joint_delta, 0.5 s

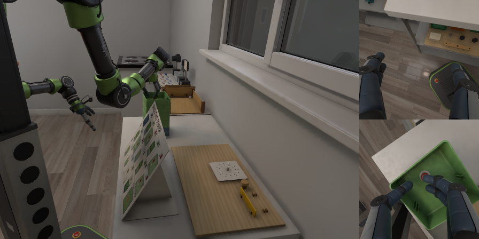R joints -2 12 101 43 -104 86, 563 -125 1100, 25 6 -97, 26 -97 1, 21, tips 0 -21 145, 12 16 145, -12 19 147. L joints 2 -26 110 40 -87 33, 359 132 948, 51 -19 -84, -60 -77 -19, 126, tips 0 75 145, 12 -74 147, -12 -74 147. Torso joints 834. Base. Camera -433 -860 1513, 80 44 -41, 50 -86 5

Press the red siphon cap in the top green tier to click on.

R490490587472504620503t500501500i500503502m500500500 L500498503500500500500 B500500500
